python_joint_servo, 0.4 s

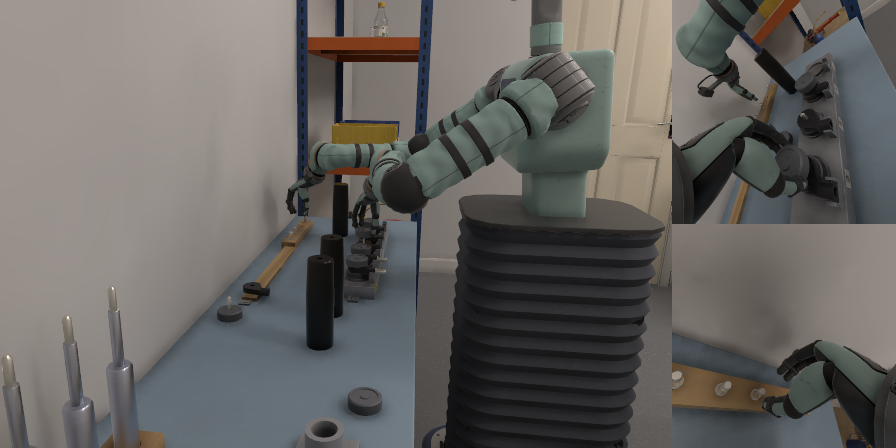R joints 46 34 -32 66 41 -82 81, 630 -310 82, 0 0 -100, 87 -49 0, 33, tips 13 17 105, 18 62 105, 3 62 105. L joints 57 21 -70 100 53 -74 61, 401 -90 96, 0 0 -100, -65 76 0, 41, tips 13 -12 105, 18 -65 105, 3 -67 105. Torso joints 286. Base. Camera 283 1220 451, 14 -96 -25, -99 -15 1
right.servo_j([0.809, 0.597, -0.554, 1.156, 0.721, -1.427, 1.420])
right.gripper.move(0.033)
right.move_thumb(0.013, 0.017, 0.105)
right.move_index(0.018, 0.062, 0.105)
right.move_middle(0.003, 0.062, 0.105)
left.servo_j([0.991, 0.362, -1.224, 1.751, 0.920, -1.297, 1.069])
left.gripper.move(0.041)
left.move_thumb(0.013, -0.012, 0.105)
left.move_index(0.018, -0.065, 0.105)
left.move_middle(0.003, -0.067, 0.105)
torso.move(0.286)
base.move(0.000, 0.000, 0.000)

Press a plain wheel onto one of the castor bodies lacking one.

right.servo_j([0.809, 0.596, -0.554, 1.154, 0.721, -1.425, 1.419])
right.move_thumb(0.012, 0.016, 0.105)
right.move_index(0.017, 0.062, 0.105)
left.servo_j([0.956, 0.345, -1.246, 1.697, 0.862, -1.235, 1.036])
left.gripper.move(0.026)
left.move_thumb(0.015, -0.043, 0.096)
left.move_index(0.017, -0.048, 0.101)
left.move_middle(0.003, -0.055, 0.102)
